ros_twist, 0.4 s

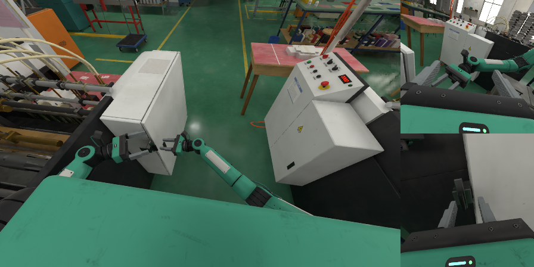R 485 274 847, 2 99 -16, 100 -1 1, 44. L 402 305 993, 50 -86 -7, -85 -51 12, 110. Camera 125 13 1499, 58 8 -81, 14 -99 0

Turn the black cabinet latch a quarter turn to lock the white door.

right_twist: {linear: {x: -0.034, y: 0.018, z: -0.055}, angular: {x: 0.32, y: 0.05, z: 0.02}}
right_gripper: {position: 0.044}
left_twist: {linear: {x: 0.000, y: 0.000, z: 0.000}, angular: {x: 0.00, y: 0.00, z: 0.00}}
left_gripper: {position: 0.110}
